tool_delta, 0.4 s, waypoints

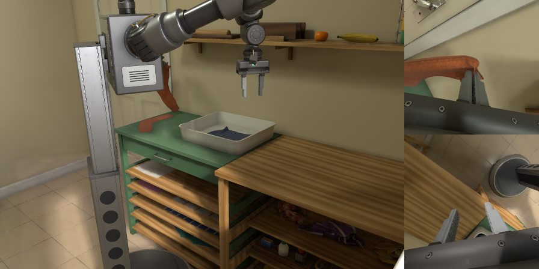R 173 297 1260, 0 100 0, -99 0 -12, 48. L -263 342 2374, 52 36 77, 64 -76 -8, 2. Base. Camera 704, -1 34 94, 100 4 0

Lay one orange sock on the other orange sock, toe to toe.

R500500500 L441386401531490484498 B500500500
